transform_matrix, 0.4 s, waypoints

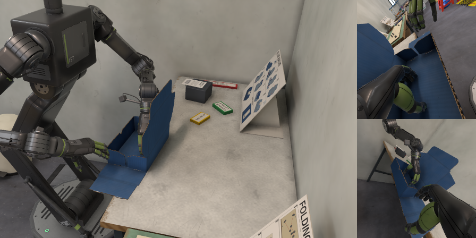R 292 -274 852, 23 27 -93, 57 74 35, 78, tips 15 0 124, 21 93 125, 4 93 125, -13 94 122, -27 94 108. L 392 -51 797, 0 1 -100, -33 94 1, 68, tips 14 -7 125, 21 -92 125, 4 -87 124, -12 -91 122, -28 -92 108. Base. Camera 849 -1096 1614, -25 82 -52, 95 31 4
right matrix: -0.786 0.574 0.230 0.292 0.618 0.738 0.270 -0.274 -0.015 0.355 -0.935 0.852; gripper: 0.078; thumb: 0.015 0.000 0.124; index: 0.021 0.093 0.125; middle: 0.004 0.093 0.125; ring: -0.013 0.094 0.122; little: -0.027 0.094 0.108
left matrix: -0.943 -0.334 0.003 0.392 -0.334 0.943 0.011 -0.051 -0.006 0.009 -1.000 0.797; gripper: 0.068; thumb: 0.014 -0.007 0.125; index: 0.021 -0.092 0.125; middle: 0.004 -0.087 0.124; ring: -0.012 -0.091 0.122; little: -0.028 -0.092 0.108
base: 0.000 0.000 0.000

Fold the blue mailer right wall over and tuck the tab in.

right matrix: -0.779 0.493 0.388 0.262 0.627 0.630 0.458 -0.337 -0.019 0.600 -0.800 0.795; ring: -0.013 0.093 0.122; little: -0.028 0.095 0.107
left matrix: -0.942 -0.336 -0.013 0.391 -0.336 0.941 0.040 -0.046 -0.001 0.042 -0.999 0.784; gripper: 0.070; thumb: 0.015 -0.004 0.125; index: 0.021 -0.089 0.125; middle: 0.004 -0.090 0.125; little: -0.027 -0.092 0.108
base: 0.000 -0.001 0.000
